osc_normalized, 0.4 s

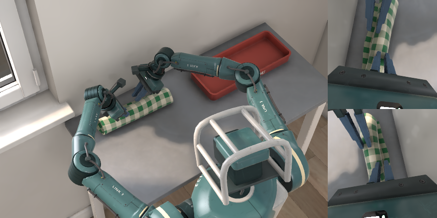R 621 -29 71, 14 50 -85, 99 -2 15, 12. L 588 46 65, 3 -51 -86, -100 3 -5, 11. Base. Camera -471 592 1686, 49 -33 -80, -56 -83 1

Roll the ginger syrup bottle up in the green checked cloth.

[-0.009, -0.025, 0.068, 0.105, -0.077, 0.016, -0.27, 0.219, -0.007, 0.007, -0.011, -0.332, -0.001, 0.79, 0.000, 0.000, 0.000]
